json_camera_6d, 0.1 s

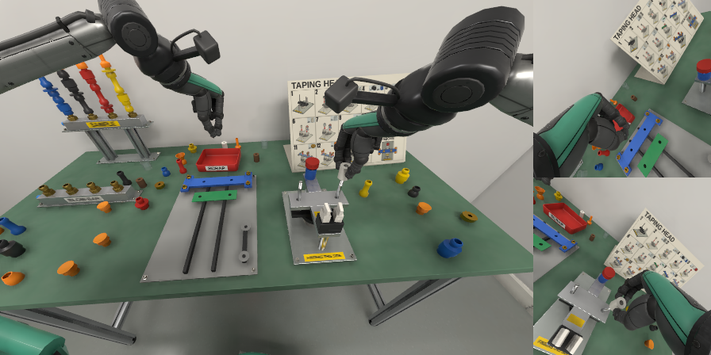R 163 -19 362, 3 76 65, -5 -65 76, 13, tips 15 32 124, 24 62 126, 6 59 124, -10 43 56, -22 42 51. L -120 -111 425, 3 76 65, -36 61 -70, 0, tips 12 -38 123, 19 -48 125, 6 -44 68, -10 -41 60, -22 -40 55. Base. Head 12 31. Camera 403, -4 -76 -65
{"right": {"position": [0.163, -0.019, 0.362], "rotation": [-0.998, 0.061, -0.018, -0.053, -0.650, 0.758], "gripper": 0.013, "thumb": [0.015, 0.032, 0.124], "index": [0.024, 0.062, 0.126], "middle": [0.006, 0.059, 0.124], "ring": [-0.010, 0.043, 0.056], "little": [-0.022, 0.042, 0.051]}, "left": {"position": [-0.120, -0.111, 0.425], "rotation": [0.932, 0.216, -0.292, -0.363, 0.613, -0.702], "gripper": 0.000, "thumb": [0.012, -0.038, 0.123], "index": [0.019, -0.048, 0.125], "middle": [0.006, -0.044, 0.068], "ring": [-0.010, -0.041, 0.060], "little": [-0.022, -0.040, 0.055]}, "base": [0.000, 0.000, 0.000], "head": [0.208, 0.540]}

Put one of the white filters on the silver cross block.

{"right": {"position": [0.163, -0.015, 0.365], "rotation": [-0.998, 0.061, -0.018, -0.053, -0.650, 0.758], "gripper": 0.000, "thumb": [0.016, 0.041, 0.121], "index": [0.023, 0.055, 0.124], "middle": [0.005, 0.056, 0.123], "ring": [-0.010, 0.043, 0.056], "little": [-0.021, 0.041, 0.051]}, "left": {"position": [-0.120, -0.111, 0.424], "rotation": [0.932, 0.217, -0.292, -0.363, 0.613, -0.702], "gripper": 0.000, "thumb": [0.014, -0.041, 0.122], "index": [0.019, -0.050, 0.124], "middle": [0.006, -0.044, 0.067], "ring": [-0.010, -0.041, 0.060], "little": [-0.021, -0.040, 0.055]}, "base": [0.000, 0.000, 0.000], "head": [0.208, 0.540]}
